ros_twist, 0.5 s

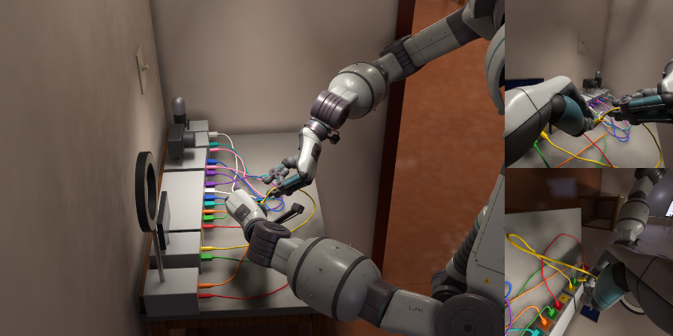R 569 57 167, 83 22 -52, -35 92 -16, 10, tips 21 36 153, 23 80 155, 9 54 93. L 602 121 138, -3 -76 -65, -85 36 -38, 0, tips 21 -48 153, 26 -66 156, 9 -54 91. Base. Camera 327 1274 1084, 19 -80 -57, -98 -21 -4

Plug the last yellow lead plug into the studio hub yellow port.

right_twist: {linear: {x: 0.000, y: 0.000, z: 0.000}, angular: {x: 0.00, y: 0.00, z: 0.00}}
right_gripper: {position: 0.011}
right_thumb: {thumb_x: 0.000, thumb_y: 0.000, thumb_z: 0.000}
right_index: {index_x: 0.000, index_y: 0.000, index_z: 0.000}
right_middle: {middle_x: 0.000, middle_y: 0.000, middle_z: 0.000}
left_twist: {linear: {x: -0.010, y: 0.010, z: 0.028}, angular: {x: 0.26, y: -0.09, z: 0.04}}
left_gripper: {position: 0.000}
left_thumb: {thumb_x: 0.000, thumb_y: 0.013, thumb_z: 0.001}
left_index: {index_x: -0.001, index_y: -0.015, index_z: 0.001}
left_middle: {middle_x: 0.000, middle_y: 0.000, middle_z: 0.004}
cmd_vel: {linear: {x: 0.000, y: 0.000}, angular: {z: 0.000}}
